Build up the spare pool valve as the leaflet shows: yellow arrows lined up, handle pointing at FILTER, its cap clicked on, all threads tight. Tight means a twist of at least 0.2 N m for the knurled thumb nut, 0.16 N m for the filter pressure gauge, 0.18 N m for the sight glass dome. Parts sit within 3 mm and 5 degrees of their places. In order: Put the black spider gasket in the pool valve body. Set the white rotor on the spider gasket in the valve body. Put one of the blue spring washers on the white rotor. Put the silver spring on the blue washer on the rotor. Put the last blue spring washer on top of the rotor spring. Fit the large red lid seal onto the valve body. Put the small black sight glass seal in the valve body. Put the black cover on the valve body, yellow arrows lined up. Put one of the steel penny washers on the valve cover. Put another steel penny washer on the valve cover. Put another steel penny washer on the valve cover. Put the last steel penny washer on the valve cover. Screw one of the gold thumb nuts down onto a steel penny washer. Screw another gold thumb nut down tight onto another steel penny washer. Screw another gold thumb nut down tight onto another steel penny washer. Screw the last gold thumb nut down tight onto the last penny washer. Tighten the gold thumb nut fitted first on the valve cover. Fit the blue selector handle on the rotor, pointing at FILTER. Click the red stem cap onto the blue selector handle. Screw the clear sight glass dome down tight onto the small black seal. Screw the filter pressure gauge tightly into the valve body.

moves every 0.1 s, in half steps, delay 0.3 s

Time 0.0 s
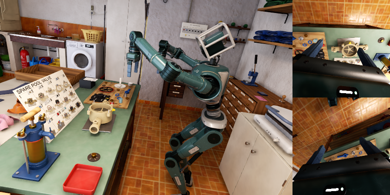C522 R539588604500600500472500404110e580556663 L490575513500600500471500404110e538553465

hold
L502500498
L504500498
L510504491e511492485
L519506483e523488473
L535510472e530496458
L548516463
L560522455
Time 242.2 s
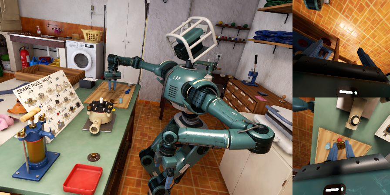C522 R452617547501600500417501444023e491578611 L537650392500600500527500404110e609581377

R463500434498418502500
R463500434498418500500
R463500434500418500500
R465500434500420502500
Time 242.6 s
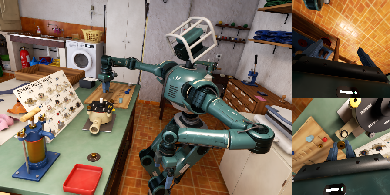C522 R444617533501600500462501408023e482578598 L537650392500600500527500404110e609581377

R467500436498422502500
R469500446498432500500
R476498457500446500500
R485498473500466502500
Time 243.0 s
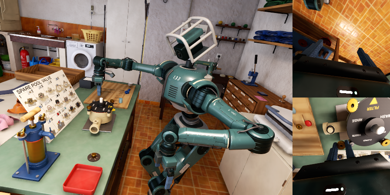C522 R436617519501600500520500402023e475577583 L537650392500600500527500404110e609581377

R493500486500482502500
R498500496
hold
hold
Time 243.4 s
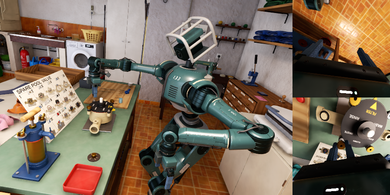C522 R432617511501600500551500414023e473576572 L537650392500600501527500404110e609581377

R500502500
R500506502
R498512502498500500500
R498514502
R498514502
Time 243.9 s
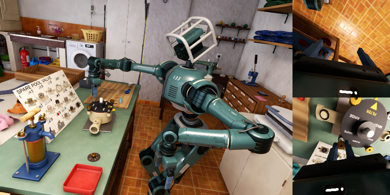C522 R432617510501600500553500415023e473576571 L537650392500600501527500404110e609581377

R500514500
R500516500
R500518500
R500514500
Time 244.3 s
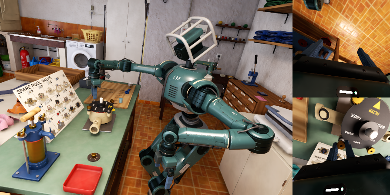C522 R431620511501600500553499415023e473578572 L537650392500600501527500404110e609581377

R500510500
hold
hold
R500502500500538498500
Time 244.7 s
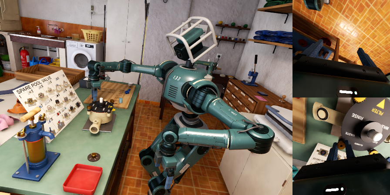C522 R431623511501600500553499415023e473579572 L537650392500600501527500404110e609581377

R500502500500576498500
R500502500500602500500
R500502500500614500500
R500502500500620498500
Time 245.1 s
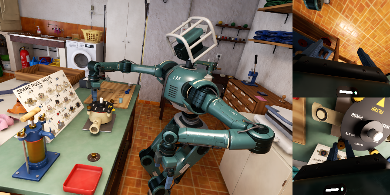C522 R431623511501600500544499410023e473579572 L537650392500600501527501404110e609581377

R500502500500622498500
R500502500502624498500
R500502500502624500500
R500502500502622500500e500498500
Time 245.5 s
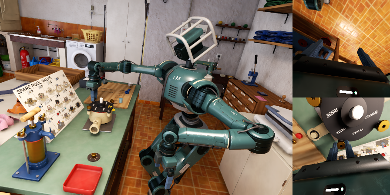C522 R431624511501600499467500406023e473580572 L537650392500600501527501404110e609581377

R500502500502624500500
R500502500500624498500
R500502500500624498500
R500502500502622498500
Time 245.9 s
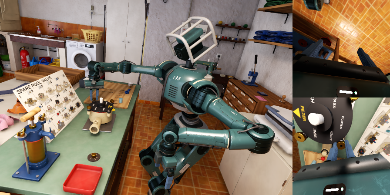C522 R431624511501600499406501466023e473580572 L537650392500600500527500404110e609581377

R500502500502622498500
R500502500502624498500
R500502500500624500500
R500502500500624500500
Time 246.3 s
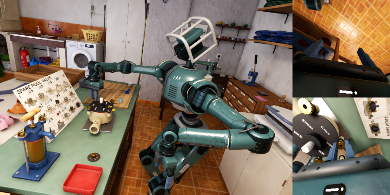C522 R431624511501600499415501552023e473581572 L537650392500600500527500404110e609581377

R500502500502622498500
R500502500502622498500
R500502500500624498500
R500502500500622500500
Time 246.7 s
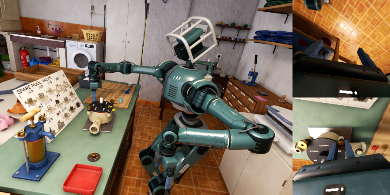C522 R431624511501600499487501599023e473582572 L537650392500600501527501404110e609581377

R500502500502622498500
R500502500502622498500
R500502500502622498500
R500502500502608498500
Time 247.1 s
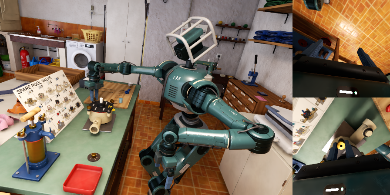C522 R431624511501600499569500573023e473583572 L537650392500600501527501404110e609581377

R500502500502590498500
R500502500500552500500
R500502500500520500500
hold
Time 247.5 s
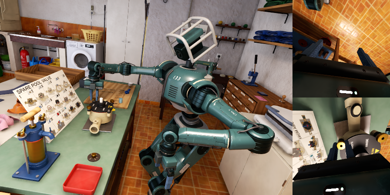C522 R431624511501600499600499497023e473584572 L537650392500600501527500404110e609581377

hold
R500502500500464500511
R500502500500426500500
R500502500500400500500
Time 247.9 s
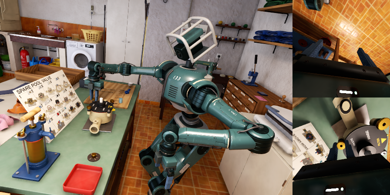C522 R431624511501600499596499473023e473584571 L537650392500600501527500404110e609581377

R500498500498388500500
R500498500498382500500
R500498500500382500500
R500500500500382502500
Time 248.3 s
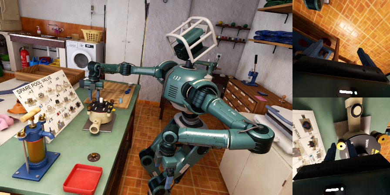C522 R431624511501600500599499516034e473584571 L537650392500600501527500404110e609581377

R500500500498382502500
R500500502498382500500
R500500500500382500500
R500500498500382500500
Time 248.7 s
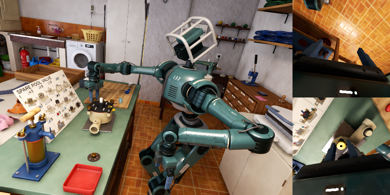C522 R431624511501600500552500585034e473583572 L537650392500600501527500404110e609581377

R500500498498382500500
R500500500498382500500
R498500502498382502500
R500500500498382502500
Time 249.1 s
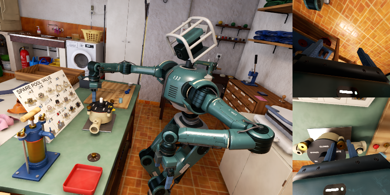C522 R431624511501600500470501595034e473582572 L537650392500600501527500404110e609581377

R500500500500384500500
R500500500500382500500
R500500500498382500500
R500500500498382500500
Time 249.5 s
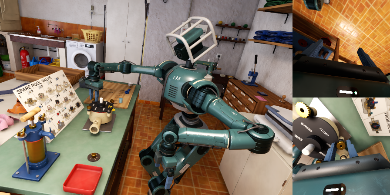C522 R431624511501600499408501540034e473581572 L537650392500600501527500404110e609581377

R500500500500382500500
R500500500500382502500
R500500500498382500500
R500500500498382500500
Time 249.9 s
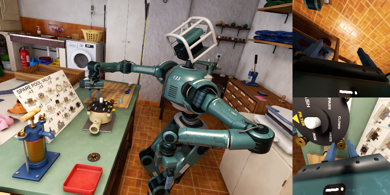C522 R431624511501600499410501457034e473580572 L537650392500600501527500404110e609581377

R500500500500382500500
R500500500500382502500
R500500500498384500500
R500500500498396500500
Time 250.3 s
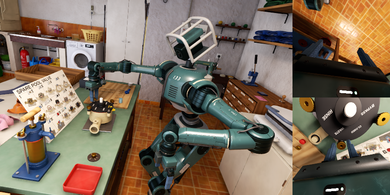C522 R431624511501600499474500404034e473580572 L537650392500600500527500404110e609581377

R500500500500422500480
R500500500500486500500
R500500500500550500500
R500500500500594500500
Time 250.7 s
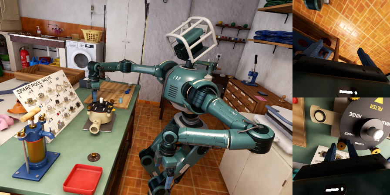C522 R431624511501600499552499415034e473579573 L537650392500600501527500404110e609581377

R500500500502612500500
R500500500502618498500
R500500500500616498500
R500500500500616500500
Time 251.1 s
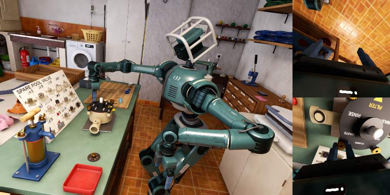C522 R431624511501600499533499406023e473579573 L537650392500600501527500404110e609581377

R500500500502618500500
R500500500502620500500
R500500500502620498500
R500500500502616498500
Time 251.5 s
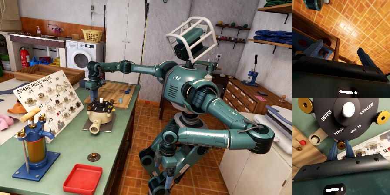C522 R431624511501600499451500413023e473580573 L537650392500600501527500404110e609581377

R500500500502618500500
R500500500500618500500
R500500500500618498500
R500500500502618498500
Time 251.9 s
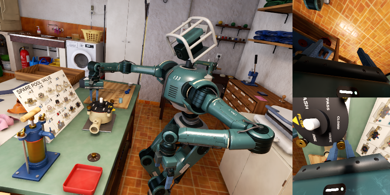C522 R431624511501600499402501481023e473581572 L537650392500600501527500404110e609581377

R500500500502616498500
R500500500500618500500
R500500500500620500500
R500500500502620500500
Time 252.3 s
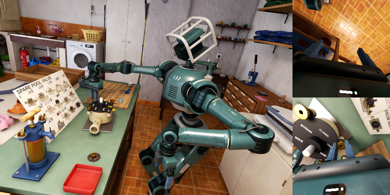C522 R431624511501600500421501561023e473581572 L537650392500600501527500404110e609581377

R500500500502616498500
R500500500502618498500
R500500500502618500500
R500500500502616500500
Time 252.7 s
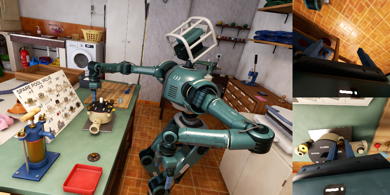C522 R431624511501600499495501600023e473582572 L537650392500600501527500404110e609581377

R500500500502618500500
R500500500502620498500
R500500500500616498500
R500500500500604498500
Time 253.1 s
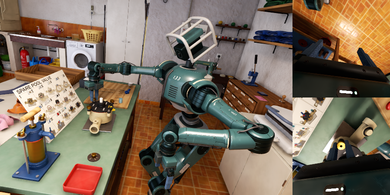C522 R431624511501600499571500570023e473583572 L537650392500600501527500404110e609581377

R500500500500586498500e500494502
R500500500500550498500
hold
hold
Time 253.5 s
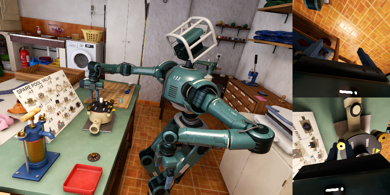C522 R431624511501600499600499495023e473585572 L537650392500600501527500404110e609581377

hold
R500500500500464500511
R500500500500426500500
R500500500500400500500
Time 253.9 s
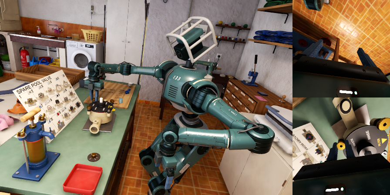C522 R431624511501600499596499473023e473584572 L537650392500600501527501404110e609581377

R500500500500390500500
R500498500500384500500
R500498500498382500500
R500500500498382500500
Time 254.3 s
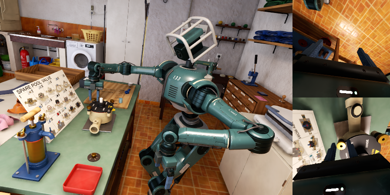C522 R431624511501600499599499516034e473583572 L537650392500600501527500404110e609581377

R500502500500382500500
R500500500500382502500
R500498500498382502500
R500498500498382500500
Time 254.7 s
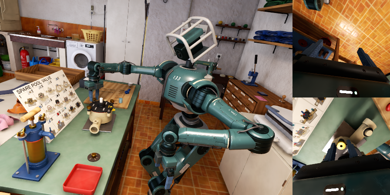C522 R431624511501600499553500585034e473582572 L537650392500600501527500404110e609581377

R500500500500382500500
R500500500500382500500
R500500500498382500500
R500500500498382500500
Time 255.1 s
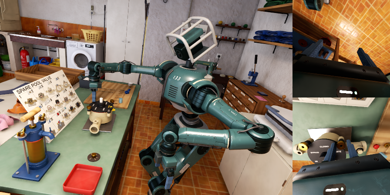C522 R431624511501600499470501596034e473581572 L537650392500600500527500404110e609581377

R500500500498382502500
R500500500500382502500
R500500500500382500500
R500500500500382500500
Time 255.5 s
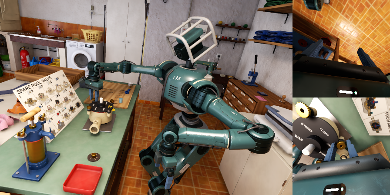C522 R431624511501600499408501540034e473580572 L537650392500600501527500404110e609581377

R500500500498382500500
R500500500498384500500
R500500500500382500500
R500500500500382500500
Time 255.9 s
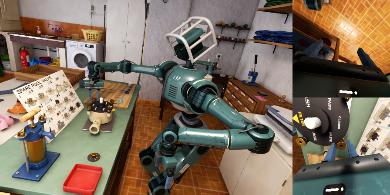C522 R431624511501600500410501457034e473580572 L537650392500600501527500404110e609581377

R500500500498382500500
R500500500498382500500
R500500500498384502500
R500500500500396502500
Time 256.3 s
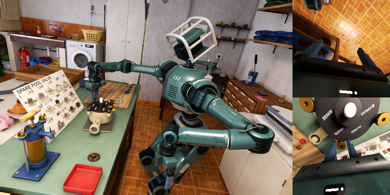C522 R431624511501600500473500404034e473579572 L537650392500600501527500404110e609581377

R500500500500420500480
R500500500500484500500
R500500500500550500500
R500500500502594500500
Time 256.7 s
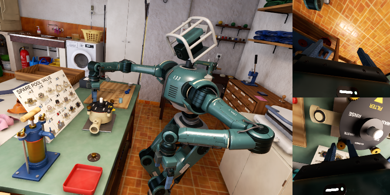C522 R431624511501600499552499414034e473579573 L537650392500600501527500404110e609581377

R500500500502612498500
R500500500500618498500
R500500500500620500500
R500500500502618500500
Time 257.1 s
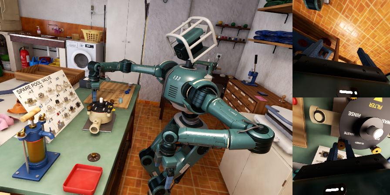C522 R431624511501600499533499406023e473579573 L537650392500600501527500404110e609581377

R500500500502618498500
R500500500502618498500
R500500500502618500500
R500502500502618500500
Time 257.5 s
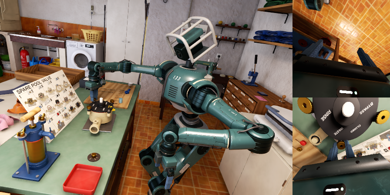C522 R431624511501600499450500413023e473580572 L537650392500600500527500404110e609581377

R500502500500618500500
R500502500500618500500
R500502500502618498500
R500502500502618498500
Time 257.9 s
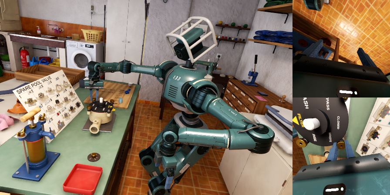C522 R431624511501600499402501481023e473580572 L537650392500600500527500404110e609581377

R500502500502620498500
R500502500500618500500
R500502500500618500500
R500502500502618500500
